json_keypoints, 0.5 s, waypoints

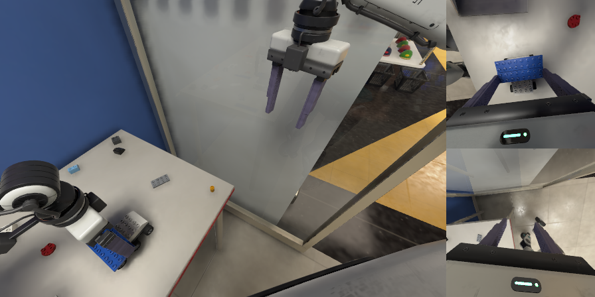R 449 -260 308, 0 0 -100, -87 -50 0, 76. L 359 226 73, 0 0 -100, 72 70 0, 121. Base. Head -15 47. Camera 146 -21 565, 66 -18 -73, -26 -97 0
{"right": {"points": [449.1, -260.0, 428.4, 490.7, -236.2, 308.5, 407.8, -283.9, 308.4]}, "left": {"points": [358.2, 226.1, 193.0, 409.3, 274.4, 73.0, 308.2, 176.6, 73.0]}, "base": [0.0, 0.0, 0.000], "head": [-0.262, 0.821]}

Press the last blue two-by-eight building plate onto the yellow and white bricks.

{"right": {"points": [449.6, -259.7, 428.2, 491.2, -235.9, 308.2, 408.2, -283.6, 308.2]}, "left": {"points": [358.0, 227.4, 172.3, 405.0, 272.5, 52.2, 311.1, 181.5, 52.4]}, "head": [-0.260, 0.821]}
